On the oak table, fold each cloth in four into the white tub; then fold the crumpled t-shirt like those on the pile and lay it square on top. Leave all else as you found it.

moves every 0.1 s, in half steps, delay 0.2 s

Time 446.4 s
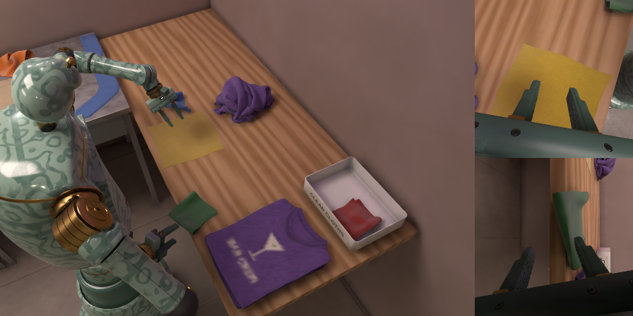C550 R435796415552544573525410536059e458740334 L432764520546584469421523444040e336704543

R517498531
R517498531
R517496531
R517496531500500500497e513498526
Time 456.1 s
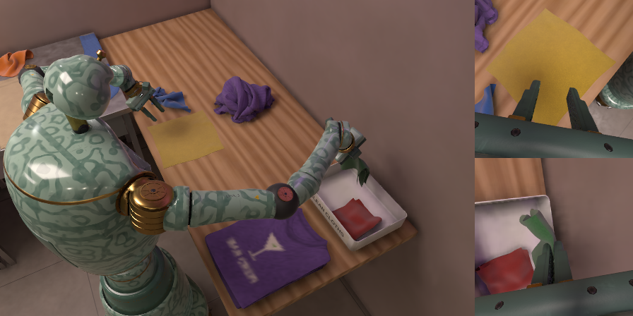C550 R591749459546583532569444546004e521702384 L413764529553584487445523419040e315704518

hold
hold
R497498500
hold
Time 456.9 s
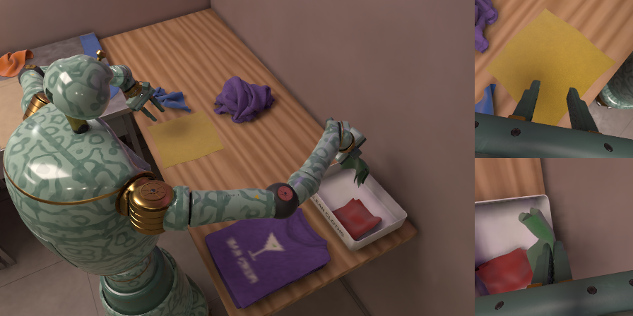C550 R591749459546583531569444546004e521702385 L413764529553584487445523419040e315704518

hold
hold
hold
hold
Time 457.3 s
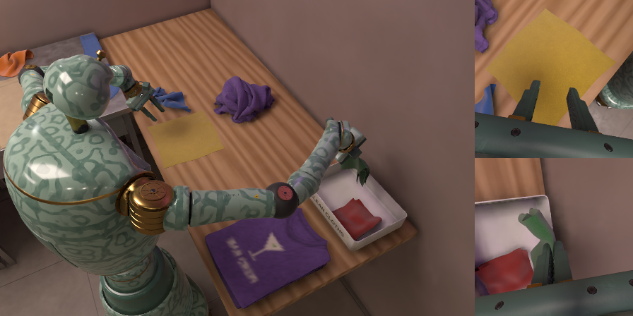C550 R591749459546583531569444546004e521702385 L413764529553584487445523419040e315704518

hold
hold
hold
hold
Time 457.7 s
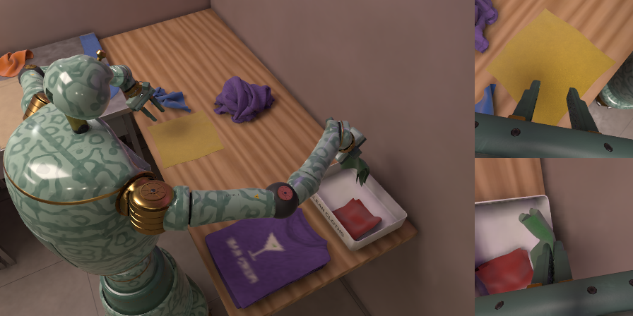C550 R591749459546583531569444546004e521702385 L413764529553584487445523419040e315704518

hold
hold
hold
hold
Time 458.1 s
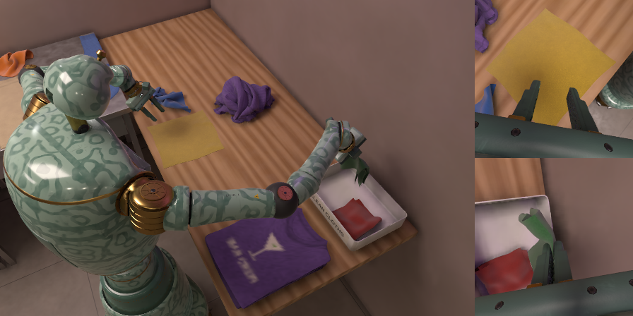C550 R591749459546583531569444546004e521702385 L413764529553584487445523419040e315704518

R504520501501500498500
R510540502502500497500
R512552504502502497500
R513550506502502497500
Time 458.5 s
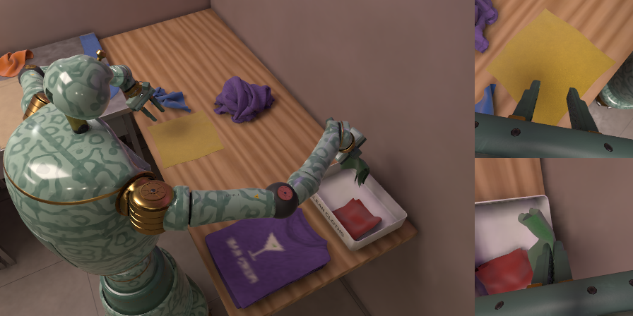C550 R591750459547583532568444546004e521702385 L413764529553584487445523419040e315704518

R512550504501502496500
R510546502502502494500
R501538498
R493526495502500497500e502508487
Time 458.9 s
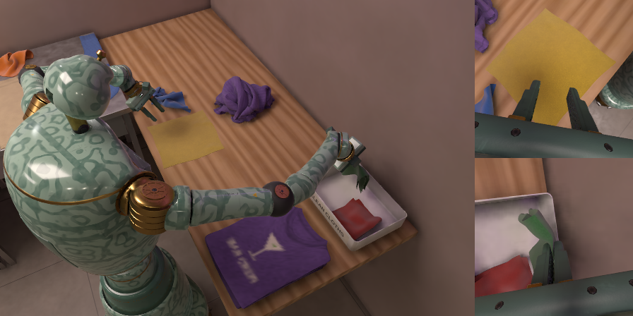C550 R594761460549581532568441545004e519707390 L413764529553584487445523419040e315704518

R487522494
R484520491
R481520492500500500500
R481518489
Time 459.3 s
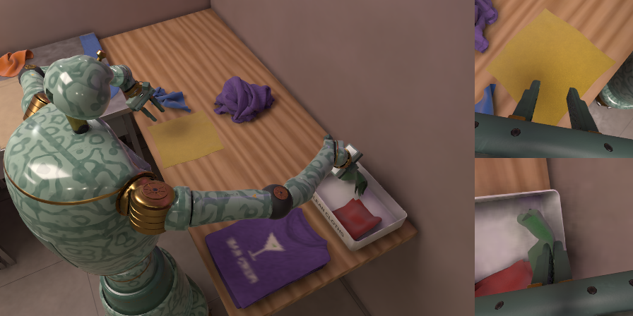C550 R594768460551579533566439543004e519710388 L413764529553584487445523419040e315704518

R481516489
R479516488
R480516491
R480516491
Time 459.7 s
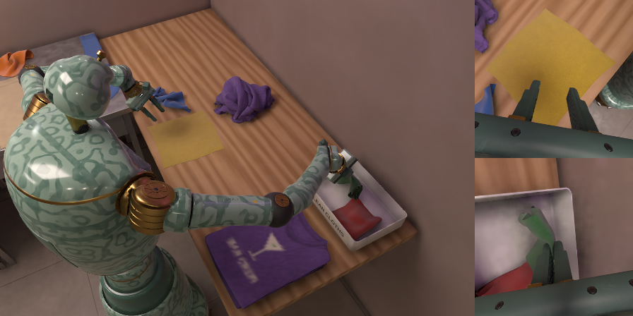C550 R590772458552579533566439543004e519712383 L413764529553584487445523419040e315704518

R481518489499500502500
R481518489497500505500
R481518489495500507500
R480518491497498505500
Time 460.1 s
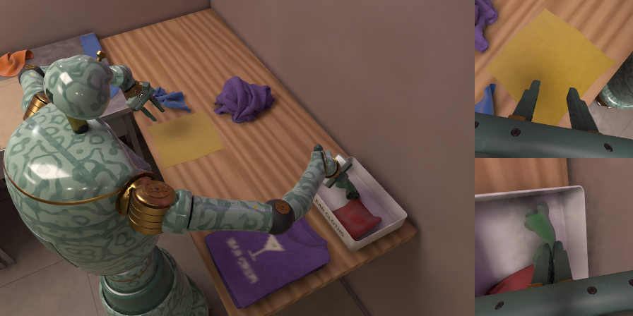C550 R585776456551579533566439543004e519713379 L413764529553584487445523419040e315704518

R480518491498500506500
R481518489497500508500
R482518490494500508500
R482518490493500510500
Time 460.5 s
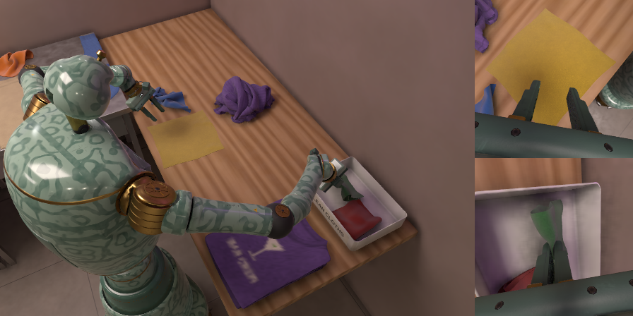C550 R581780454548582531568442545004e519714377 L413764529553584487445523419040e315704518

R480518491493500510500
R481518492493500510500
R489510495
hold
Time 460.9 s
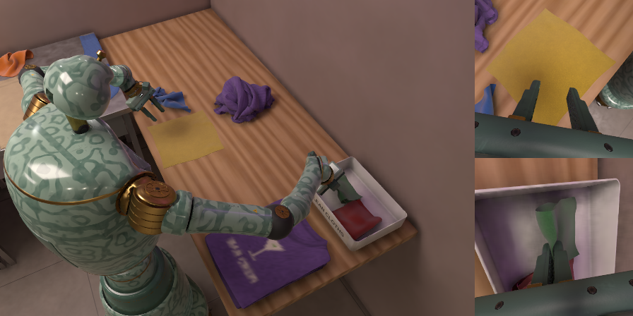C550 R578784452543586528572449547004e518715377 L413764529553584487445523419040e315704518

hold
hold
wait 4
R495506497497500505500
R492514494494500508500
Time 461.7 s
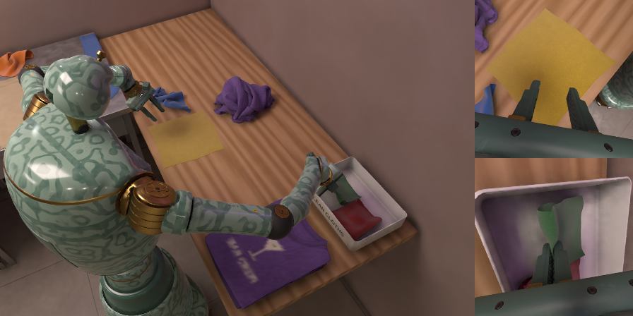C550 R576785451541587526573452548004e518715377 L413764529553584487445523419040e315704518

R487516494493500510500
R489516492493500510500
R491510496
hold
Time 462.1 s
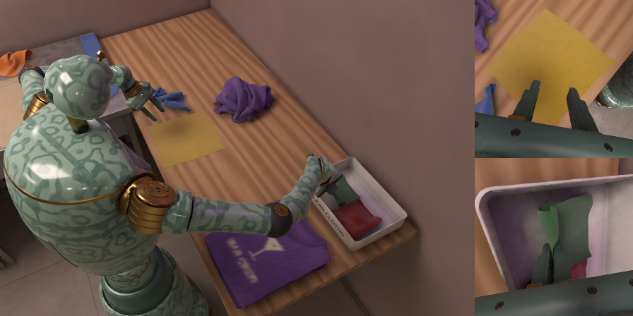C550 R575788450536590523576457550004e518716379 L413764529553584487445523419040e315704518

hold
hold
R500498497499500504518
R497498498497500508536
R492492497494500508500
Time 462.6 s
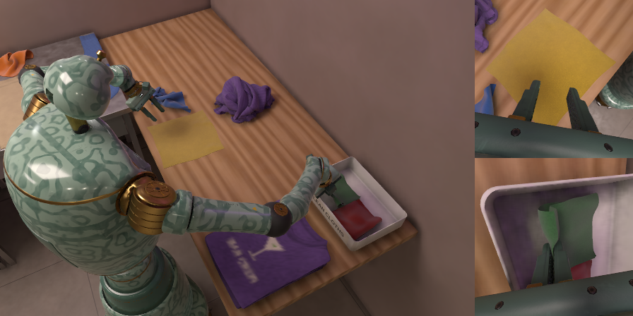C550 R574789450534591522576459550004e518716380 L413764529553584487445523419040e315704518

R489484495494500508500
R490466493498500503500
R495452494
R497446498501500498500
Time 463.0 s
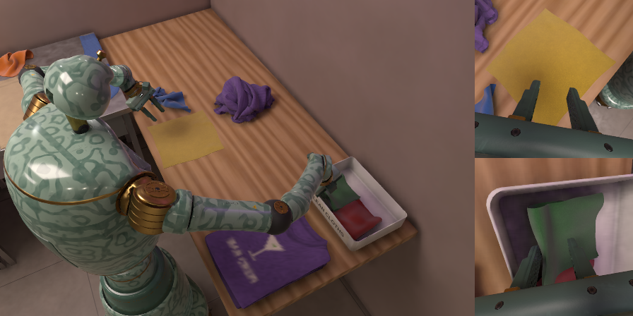C550 R573787449529594519578465551040e518715381 L413764529553584487445523419040e315704518

R497444498501500498500
R496444499502500497500
R497448498e509472484
R498470499
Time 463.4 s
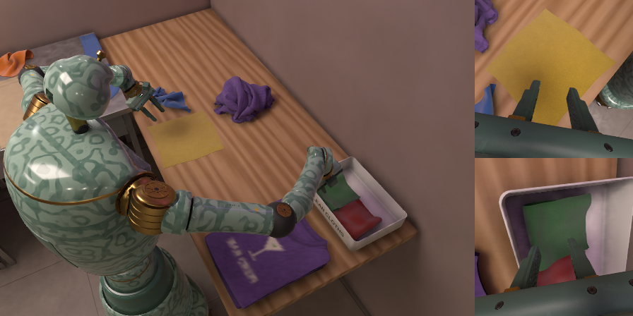C550 R572777448530593520578464551040e520711376 L413764529553584487445523419040e315704518

R500488500
R500500500500500500500
R500498500
hold
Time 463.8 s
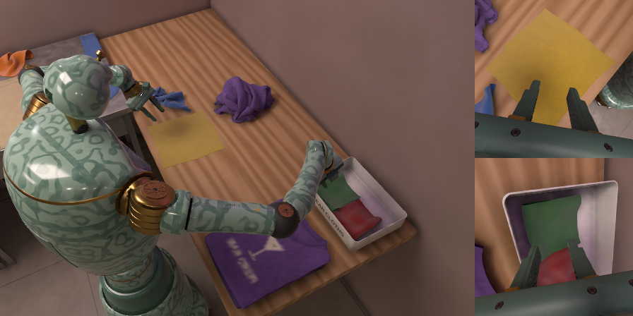C550 R571770448531593520578463551040e521707374 L413764529553584487445523419040e315704518

R494494498
R470478494502498497500
R445458488505496493500
R428448484506496492500
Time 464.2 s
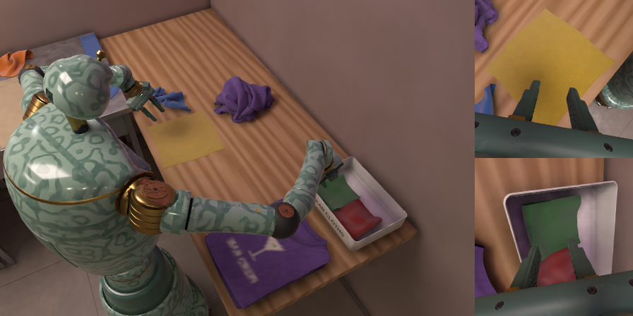C550 R570769448531593521578462551040e521707373 L413764529553584487445523419040e315704518

R424450486505494493500
R417472500507492500500
R408496513511492505500
R403508517511492508500
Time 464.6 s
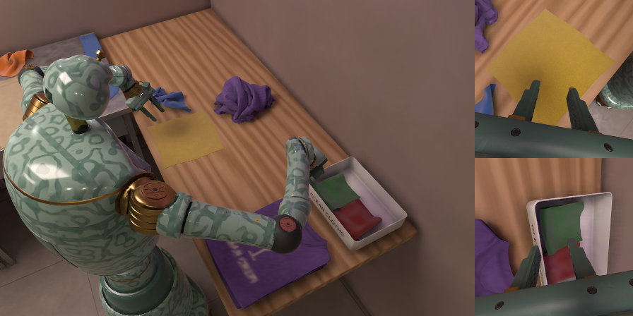C550 R558760446536590525574457552040e521703362 L413764529553584487445523419040e315704518

R401510516510490510500
R400510518512490511500
R401510519513490509500
R400508518513490509500
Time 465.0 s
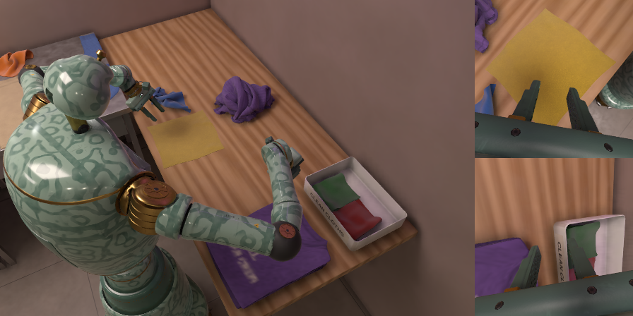C550 R538760448530589534573456553040e520704358 L413764529553584487445523419040e315704518

R401508516510490510500
R403508517510490510500
R403508517511490508500
R403508517513490509500
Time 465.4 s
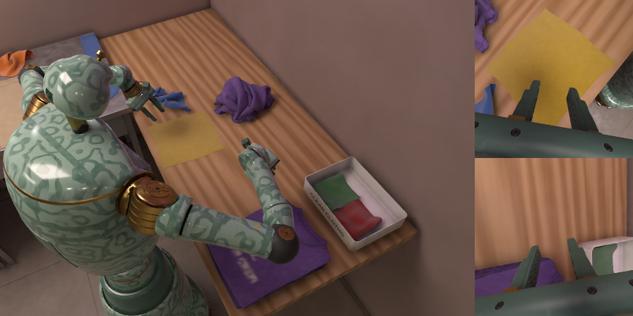C550 R515762452521587544572456554040e520707357 L413764529553584487445523419040e315704518

R409508515511490508500
R443506509507494505500
R479502502503498502500
R497500500
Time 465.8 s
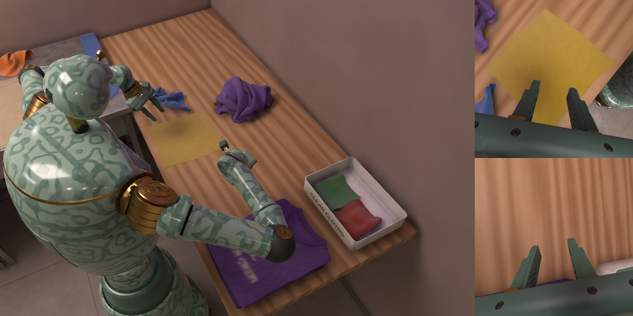C550 R497763455513584552571455555040e518713360 L413764529553584487445523419040e315704518

hold
R500498500
B497504491
B493512476
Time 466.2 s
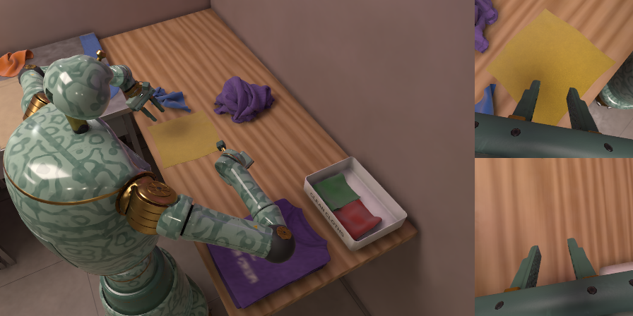C550 R494764456512584553571455555040e518714361 L413764529553584487445523419040e315704518

B488521459
B485528445
B482533435
B482535432
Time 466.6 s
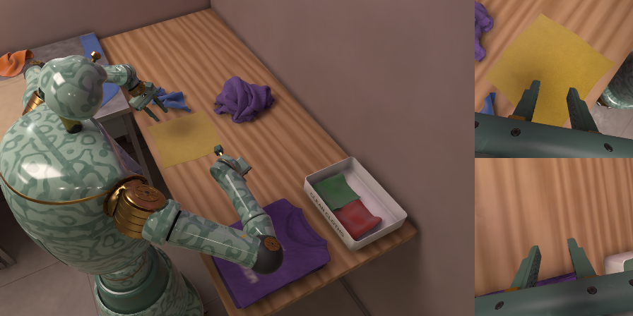C550 R493764450515584552574455550040e510714354 L416764528552584484440523423040e318704523

B482534434
B484530441
B487523453
B491515469
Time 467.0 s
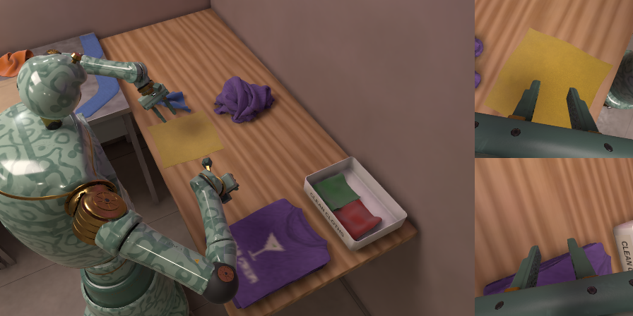C550 R483763433526584548583455533040e484714337 L425764526548584473425523437040e327704540

hold
hold
hold
hold
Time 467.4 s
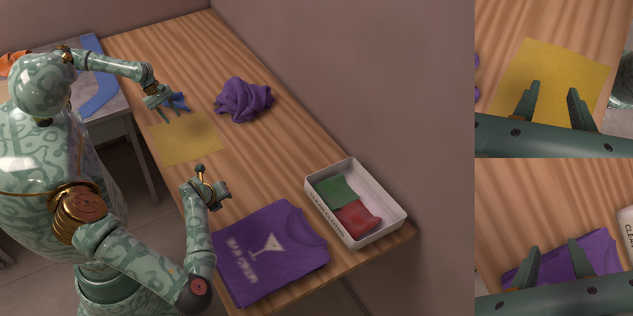C550 R479763427530584546585455527040e469714330 L429764524546584470421523443040e333704547

hold
L502514504508502510512
L507528507515506520524
L509534509519508525500
